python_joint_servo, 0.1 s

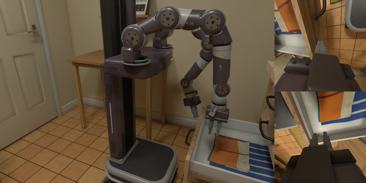R joints -10 62 20 90 0 8 -79, 429 -121 645, 0 0 -100, 100 -1 0, 22. L joints 2 71 50 89 -11 -52 -104, 305 163 556, 37 -14 -92, -86 32 -39, 0. Torso joints 648. Base. Camera 438 -946 1167, -41 83 -38, 90 44 -2
right.servo_j([-0.181, 1.083, 0.354, 1.564, -0.005, 0.141, -1.376])
right.gripper.move(0.022)
left.servo_j([0.032, 1.235, 0.874, 1.560, -0.192, -0.914, -1.817])
left.gripper.move(0.000)
torso.move(0.648)
base.move(0.000, 0.000, 0.000)

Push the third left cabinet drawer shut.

left.servo_j([0.031, 1.233, 0.860, 1.551, -0.197, -0.890, -1.810])
